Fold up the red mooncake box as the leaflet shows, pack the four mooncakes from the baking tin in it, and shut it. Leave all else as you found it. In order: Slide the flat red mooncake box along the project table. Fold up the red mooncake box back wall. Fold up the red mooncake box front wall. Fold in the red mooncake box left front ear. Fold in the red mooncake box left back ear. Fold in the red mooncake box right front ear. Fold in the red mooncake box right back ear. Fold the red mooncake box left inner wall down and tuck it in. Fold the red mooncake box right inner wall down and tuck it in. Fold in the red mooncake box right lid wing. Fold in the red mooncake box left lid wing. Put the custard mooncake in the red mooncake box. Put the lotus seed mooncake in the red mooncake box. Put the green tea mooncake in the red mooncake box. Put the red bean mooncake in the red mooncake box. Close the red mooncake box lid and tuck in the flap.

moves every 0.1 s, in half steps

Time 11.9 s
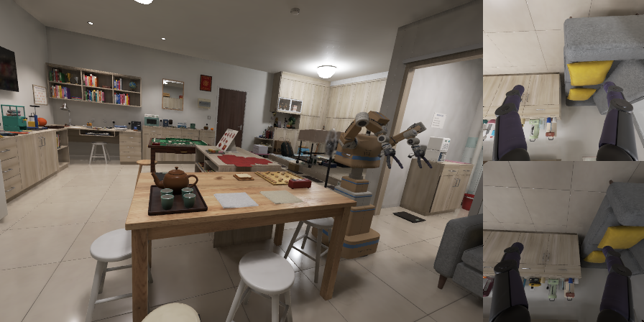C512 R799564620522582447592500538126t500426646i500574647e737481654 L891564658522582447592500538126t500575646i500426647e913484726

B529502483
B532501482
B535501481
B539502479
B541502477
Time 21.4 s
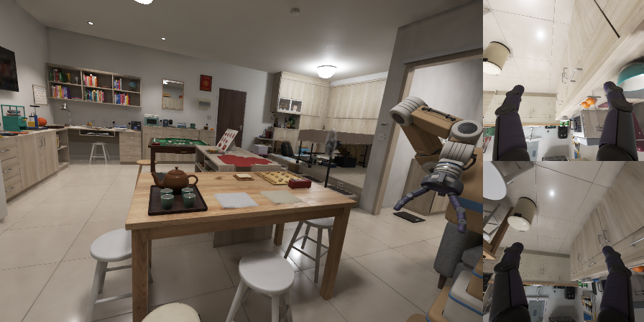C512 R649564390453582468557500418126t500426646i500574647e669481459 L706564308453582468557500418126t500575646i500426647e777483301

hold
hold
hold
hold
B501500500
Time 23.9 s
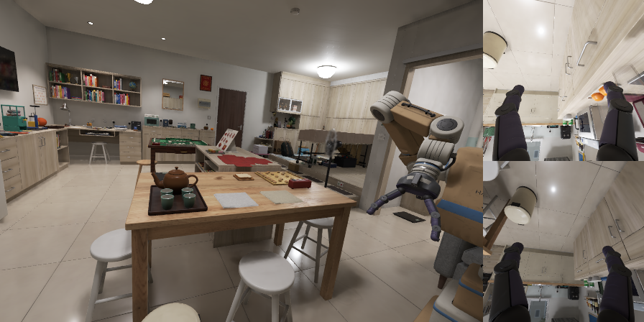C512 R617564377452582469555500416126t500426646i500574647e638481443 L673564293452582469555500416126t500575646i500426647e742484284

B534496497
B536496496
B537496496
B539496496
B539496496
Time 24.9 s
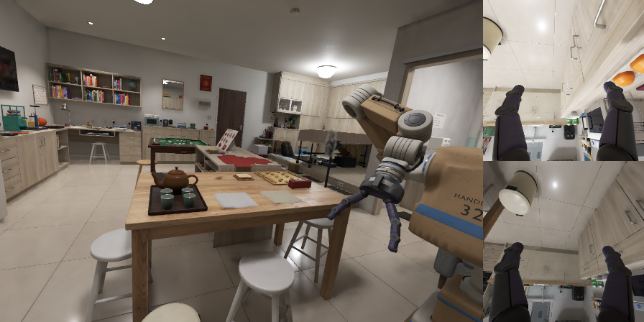C512 R581564362451582470553500415126t500426646i500574647e602481428 L633564276452582470552500415126t500575646i500426647e702484265

B546495495
B546495495
B547495495
B549495495
B548495495
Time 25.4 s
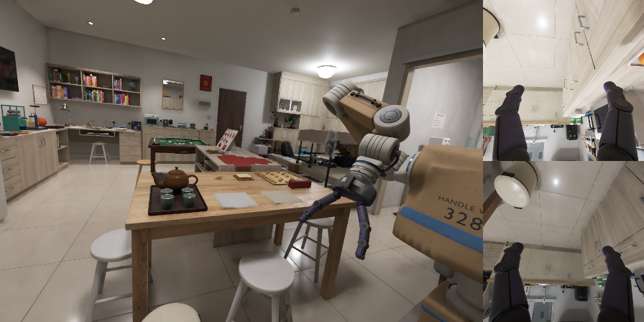C512 R556564352451582471551500414126t500426646i500574647e581481419 L607564266451582471551500414126t500575646i500426647e677484254

B549495496
B550495496
B551494495
B552494494
B552494495
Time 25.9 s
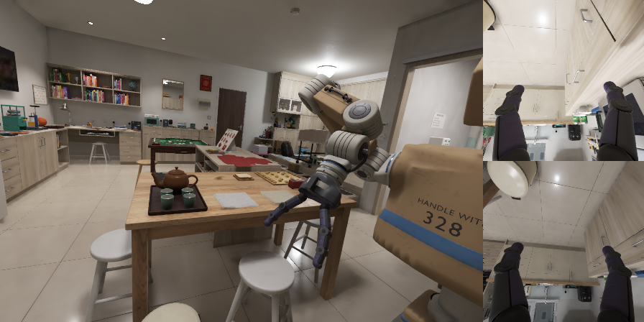C512 R532564343450582472549500413126t500426646i500574647e558481410 L581564256451582472549500413126t500575646i500426647e651484243

B551495495
B551495495
B552494495
B554494495
B553494495
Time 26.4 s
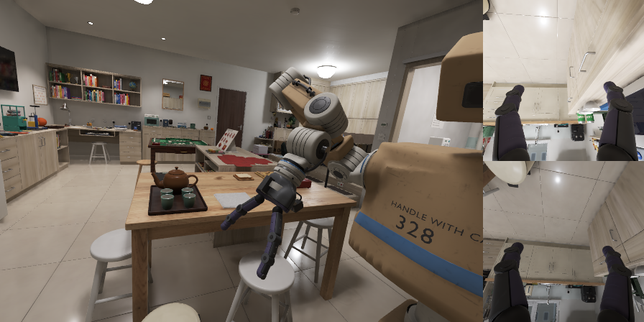C512 R506564335450582473548500412126t500426646i500574647e533481400 L554564247450582473548500412126t500575646i500426647e624484233

B553494495
B552494495
B553495495
B553495494
B552494494
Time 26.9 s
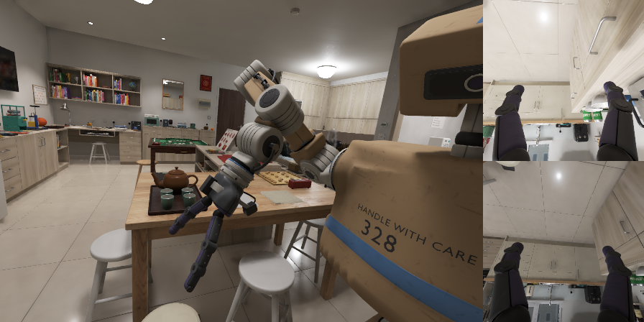C512 R480564326449582474546500411126t500426646i500574647e509481392 L526564238450582474546500411126t500575646i500426647e596484222

B553494495
B552494495
B552494495
B551495495
B550495495
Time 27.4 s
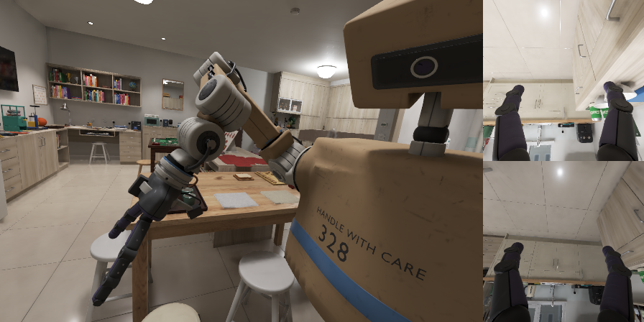C512 R457564320449582475545500411126t500426646i500574647e484481383 L501564230449582475544500410126t500575646i500426647e568483212

B551494495
B551494495
B549495495
B548495495
B548495496
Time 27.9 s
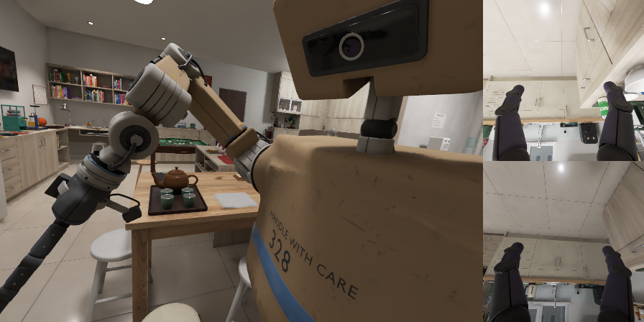C512 R430564312448582476543500410126t500426646i500574647e461481376 L472564222449582476543500410126t500575646i500426647e542483203

B548495496
B547495495
B546495495
B544495496
B544495496
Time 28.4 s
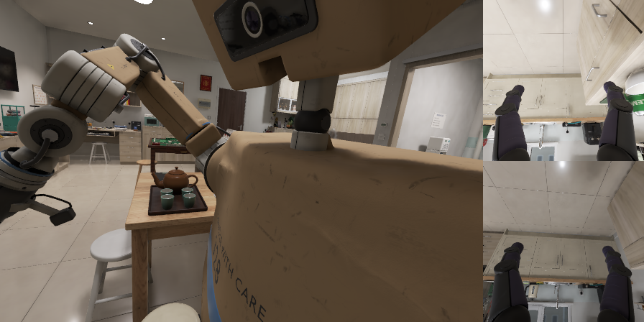C512 R406564306448582476541500409126t500426646i500574647e438481370 L448564215448582477541500409126t500575646i500426647e517483196

B543495496
B542496496
B541496496
B541496496
B538496496
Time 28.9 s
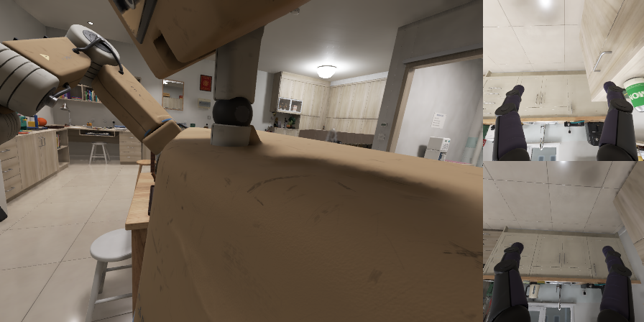C512 R387564301448582477540500408126t500426646i500574647e418481364 L428564210448582477540500408126t500575646i500426647e494483189

B537496496
B536496496
B535496497
B533496497
B532496497
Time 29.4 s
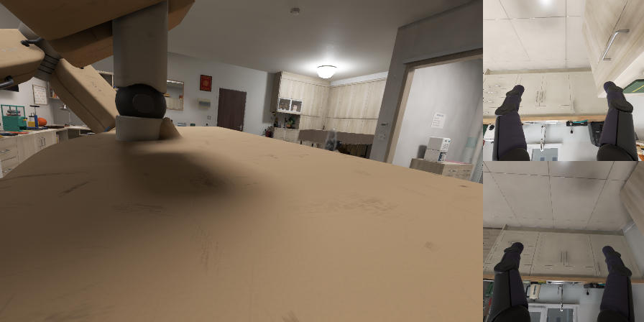C512 R368564297447582478539500408126t500426646i500574647e401481360 L406564205448582478539500408126t500575646i500426647e475483183

B531497497
B529497497
B528497497
B526497497
B525498498
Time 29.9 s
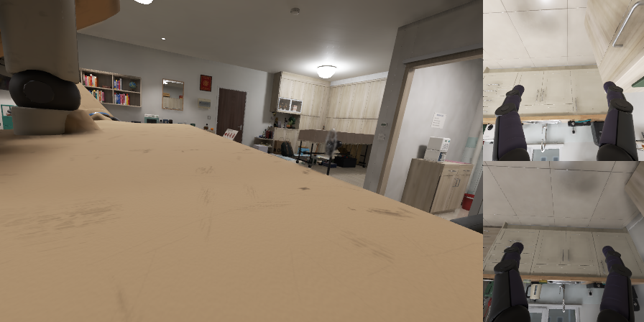C512 R353564294447582478538500407126t500426646i500574647e387481356 L391564201447582479538500407126t500575646i500426647e459483179

B523498498
B522498498
B520498498
B519498498
B517498498
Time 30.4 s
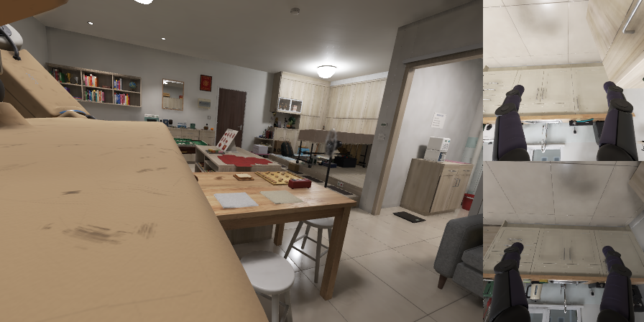C512 R342564291447582479537500407126t500426646i500574647e377481353 L379564198447582479537500407126t500575646i500426647e447483176

B515498499
B513498499
B512499499
B510499499
B508499499
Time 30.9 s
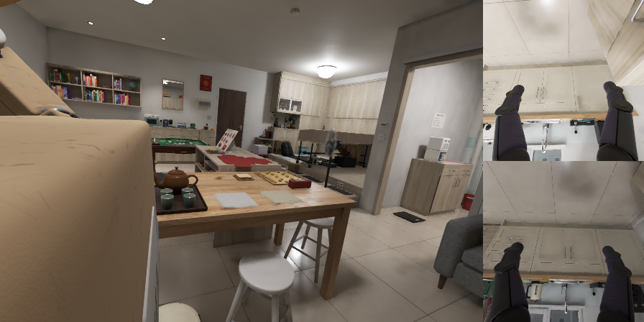C512 R336564290447582479537500407126t500426646i500574647e371481352 L373564197447582479537500407126t500575646i500426647e440483174

B507499499
B505500499
B503500500
hold
B501500499
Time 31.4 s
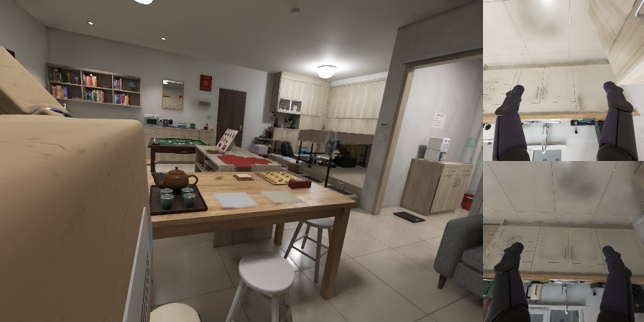C512 R333564290447582479537500407126t500426646i500574647e369481351 L370564196447582479536500407126t500575646i500426647e438483174

B503500498
B505500496
B508500494
B510500492
B513501490
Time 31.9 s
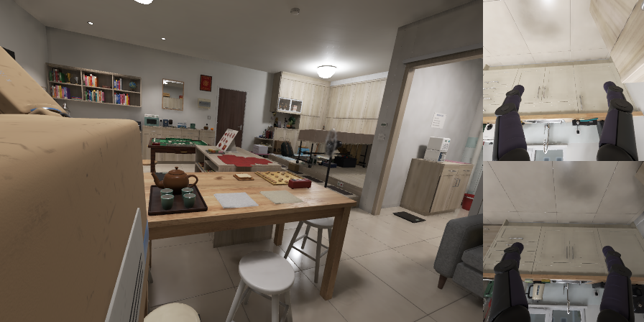C512 R331564291446582480535500406126t500426646i500574647e367481352 L366564197447582480535500406126t500575646i500426647e433484173

B515501489
B518501487
B520500485
B523500483
B525501482
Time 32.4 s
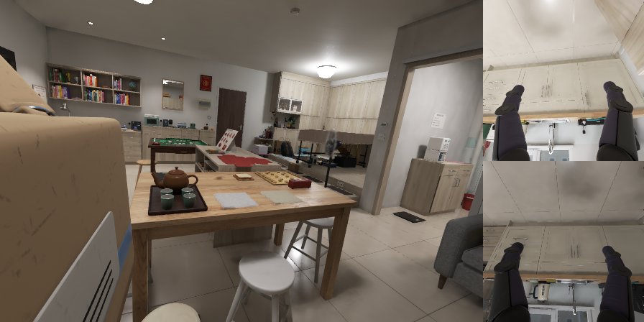C512 R322564293445582483530500405126t500426646i500574647e361481352 L352564198446582483530500405126t500575646i500426647e418484170

B527501480
B529501478
B531500476
B533500475
B534501474
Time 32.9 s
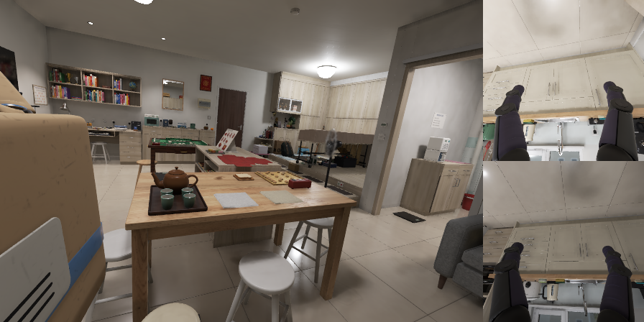C512 R309564298444582487522500403126t500426646i500574647e353481354 L331564201445582487522500402126t500575646i500426647e395484168

B536501473
B538501471
B540500470
B541500469
B544500467
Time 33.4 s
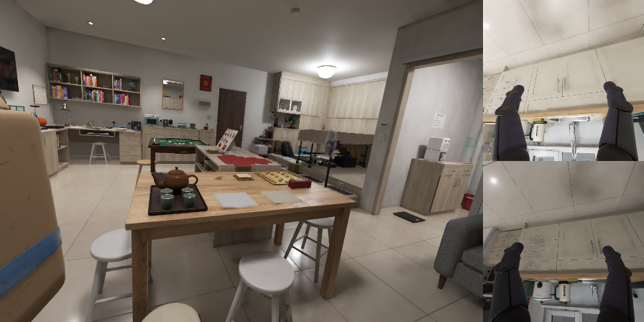C512 R294564305443582493513500401126t500426646i500574647e342481357 L307564206444582493513500401126t500575646i500426647e364484168

B545501466
B547501465
B548501465
B548500464
B548500463
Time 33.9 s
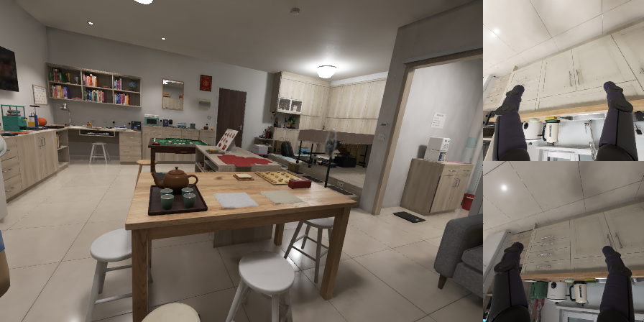C512 R273564318443582501499500400126t500426646i500574647e329481363 L272564218443582501499500400126t500575646i500426647e326484172

B548500463
B550501463
B551501463
B552500461
B552500460
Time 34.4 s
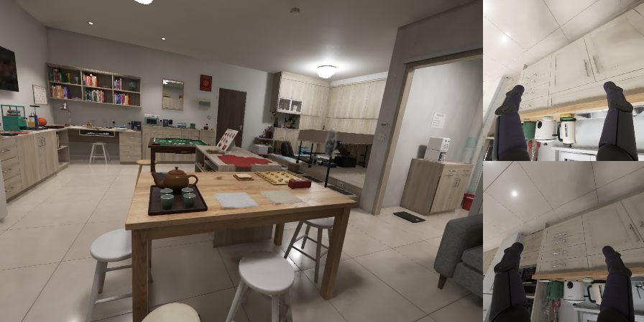C512 R255564334443582509485500401126t500426646i500574647e316481370 L240564235444582509485500401126t500575646i500426647e287484182

B551500462
B551501462
B551501462
B551500461
B551500462
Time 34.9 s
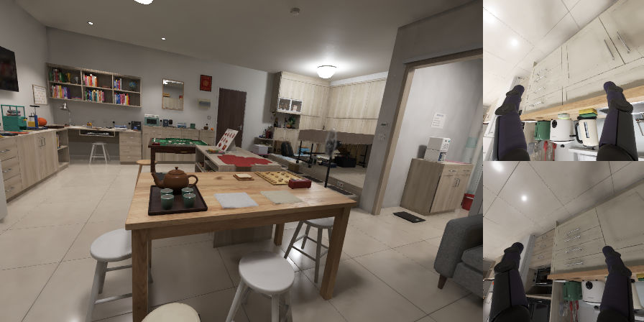C512 R239564353445582516471500404126t500426646i500574647e305481380 L210564257446582516471500404126t500575646i500426647e249483197

B552500461
B550500462
B550500462
B548501464
B548501464
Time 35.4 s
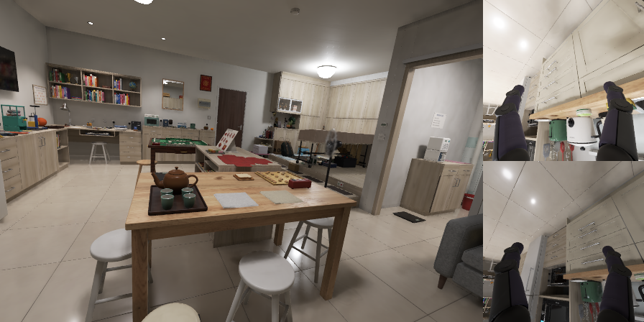C512 R226564373448582524458500409126t500426646i500574647e295481391 L184564282448582524458500409126t500575646i500426647e215483218

B548501464
B546500465
B545500466
B544500467
B542501469
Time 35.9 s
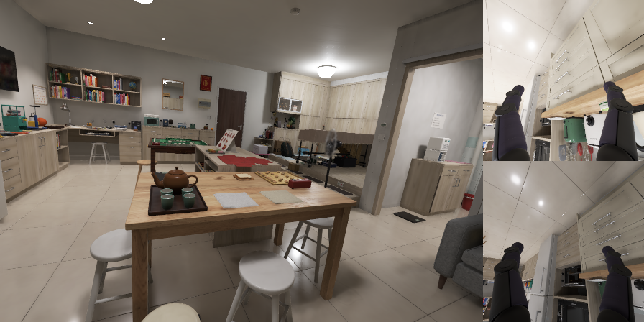C512 R217564391451582530448500414126t500426646i500574647e287481402 L165564305452582529448500414126t500575646i500426647e186483240

B541501469
B538501471
B536500473
B535500474
B533501475
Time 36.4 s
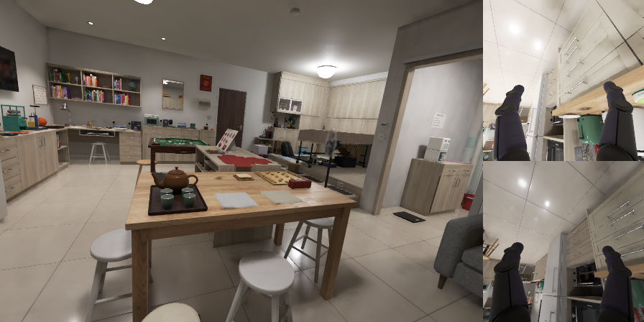C512 R210564410455582535439500421126t500426646i500574647e281481412 L149564331455582535439500421126t500575646i500426647e164483261

B532501476
B529501478
B526501480
B525501481
B523500483
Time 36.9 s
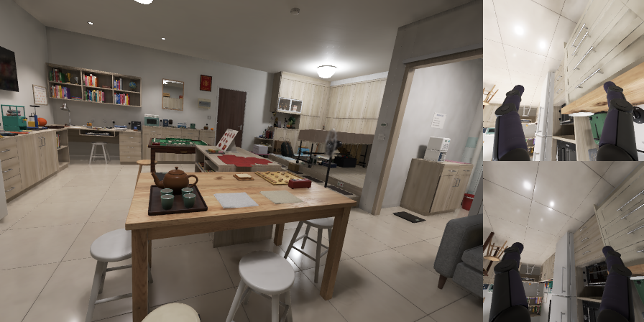C512 R207564424458582539433500426126t500426646i500574647e278481419 L139563350458582538432500426126t500575646i500426647e149483279

B520500485
B518500487
B515501489
B513501490
B511500492
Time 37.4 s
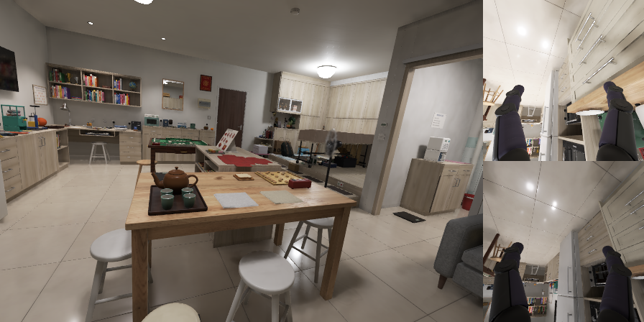C512 R205564431459582540429500429126t500426646i500574647e276481424 L135564360460582540429500429126t500575646i500426647e141483290

B508500494
B506500496
B503500497
hold
hold
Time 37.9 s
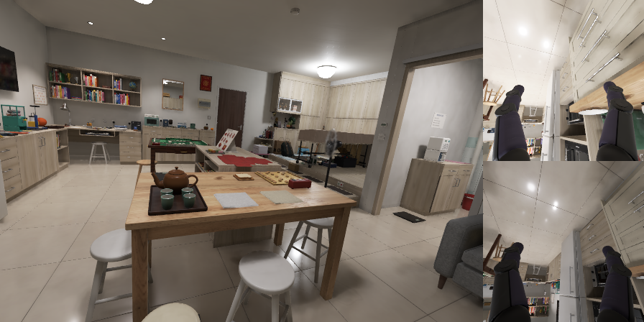C512 R205564434460582541428500430126t500426646i500574647e276481426 L133564365461582541428500431126t500575646i500426647e138483293

hold
hold
hold
B501500499
B504500498
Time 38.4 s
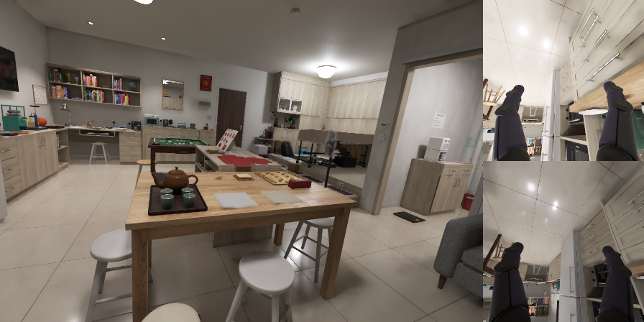C512 R205564434460582541428500430126t500426646i500574647e276481426 L133564365461582541428500431126t500575646i500426647e138484294

B507500496
B510501495
B512501493
B515501492
B519500490
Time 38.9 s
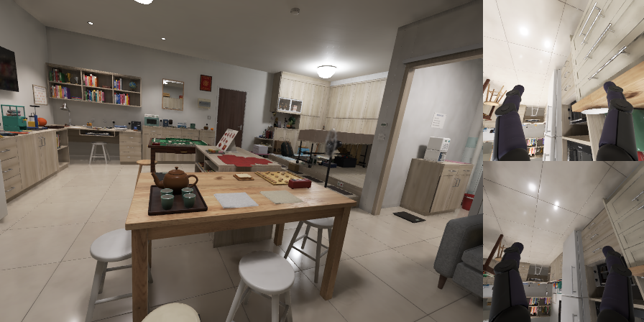C512 R204564439461582542427500432126t500426646i500574647e274481429 L130564371461582542427500432126t500575646i500426647e134484300

B521501488
B524501486
B527501485
B529501484
B531501483
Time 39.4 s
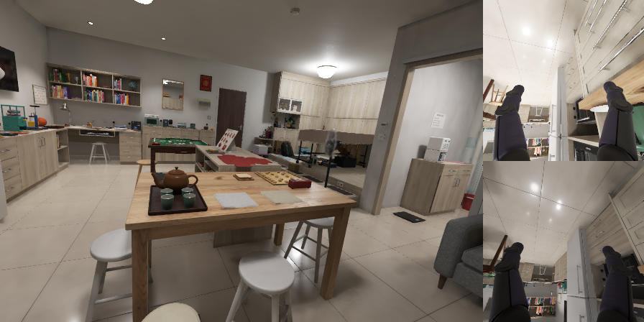C512 R201564449463582544424500435126t500426646i500574647e270481436 L124564384463582543424500435126t500575646i500426647e123484314

B534501482
B537501480
B538501479
B539501478
B541501477
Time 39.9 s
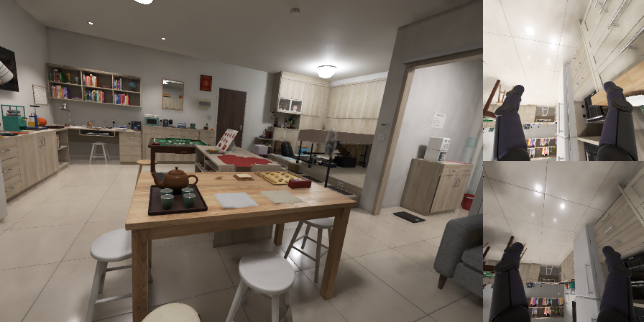C512 R196564467467582546419500442126t500426646i500574647e265481448 L115564408467582546419500442126t500575646i500426647e110484337

B543501476
B546501475
B547502474
B547502474
B549501473
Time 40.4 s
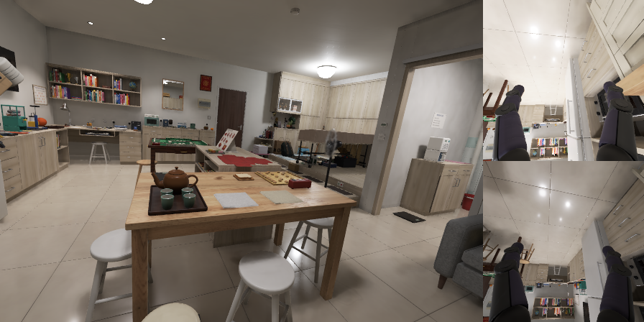C512 R193564488471582549414500449126t500426646i500574647e260481463 L107564437471582549414500449126t500575646i500426647e095484367

B549501473
B550501472
B550501472
B552501471
B552501471
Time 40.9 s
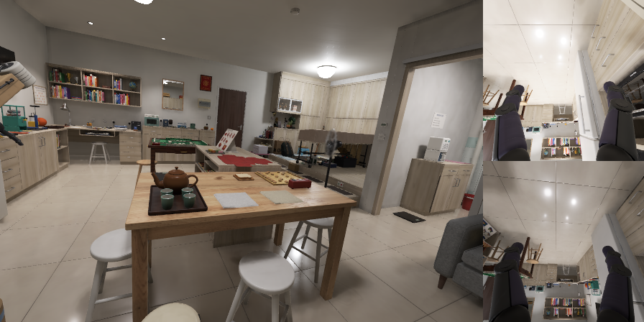C512 R193564511476582552409500458126t500426646i500574647e256481480 L102564469476582552409500459126t500575646i500426647e083483401

B552501471
B552502471
B552502472
B551501472
B549501473
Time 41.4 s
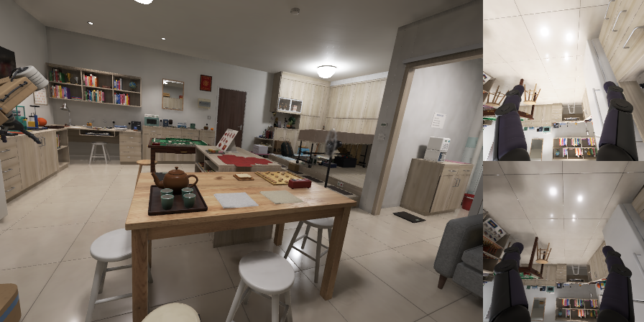C512 R193564533481582554406500467126t500426646i500574647e254481497 L099564500481582554406500467126t500575646i500426647e073484437

B549501473
B548501473
B546501474
B546501474
B544501476
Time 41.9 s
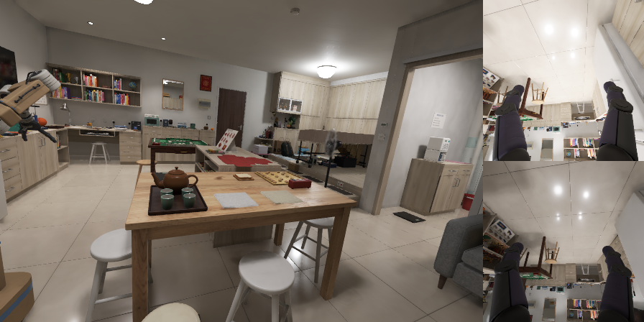C512 R198564558487582556403500477126t500426646i500574647e254481514 L100564535487582555403500478126t500575646i500426647e068483471

B543501476
B542502477
B538502479
B537501480
B536501480
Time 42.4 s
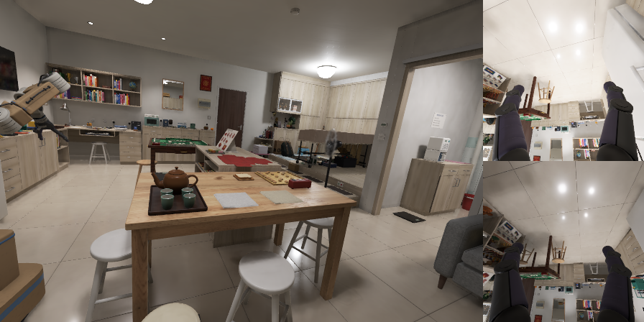C512 R202564576492582557401500485126t500426646i500574647e255481527 L103564561492582556401500486126t500575646i500426647e066483501

B533501482
B531501483
B527501485
B525501486
B523501487
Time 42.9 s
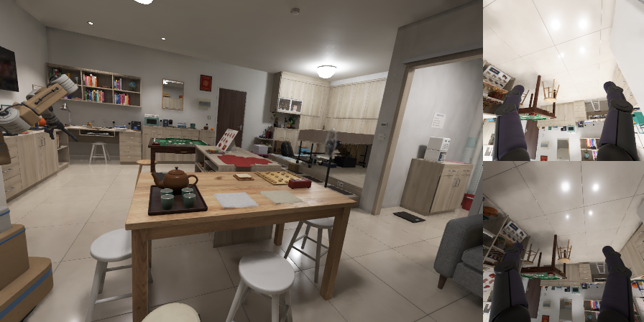C512 R207564589495582557400500491126t500426646i500574647e256481538 L107564580495582557400500492126t500575646i500426647e066483522

B520501489
B517500491
B514500492
B511501493
B508501495
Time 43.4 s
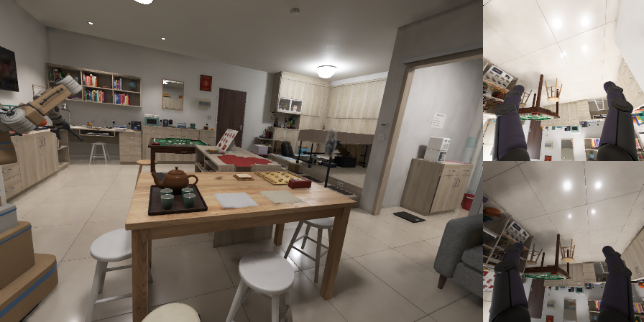C512 R210564596497582557400500495126t500426646i500574647e257481543 L110564591497582557400500495126t500575646i500426647e067483534

B506500497
hold
B502500499
B503501497
B507501494
